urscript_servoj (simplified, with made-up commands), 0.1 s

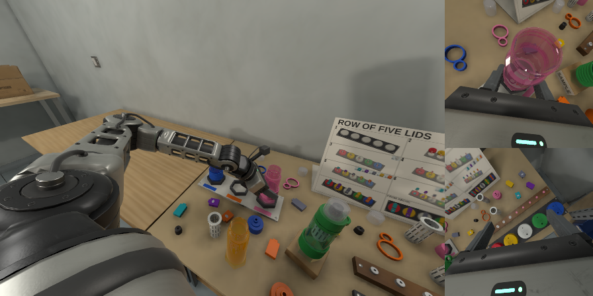R joints 127 73 -103 112 -94 87 47, 461 -359 1109, 49 -9 -87, -17 -99 0, 110. L joints 71 68 -92 119 -125 34 27, 472 192 876, 56 -43 -71, -61 -79 0, 58. Torso joints 385. Base. Head 44 33. Camera 104 62 1278, 60 58 -55, 70 -71 0
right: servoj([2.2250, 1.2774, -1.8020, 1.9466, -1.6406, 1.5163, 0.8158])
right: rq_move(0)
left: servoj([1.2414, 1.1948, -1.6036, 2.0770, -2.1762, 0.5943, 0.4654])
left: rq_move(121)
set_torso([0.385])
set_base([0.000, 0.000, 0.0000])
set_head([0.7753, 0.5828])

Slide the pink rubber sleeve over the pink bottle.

right: servoj([2.2259, 1.2768, -1.8014, 1.9458, -1.6398, 1.5174, 0.8154])
left: servoj([1.2454, 1.1826, -1.6610, 2.0591, -2.2371, 0.5526, 0.5101])
left: rq_move(146)
set_base([0.000, 0.000, 0.0002])
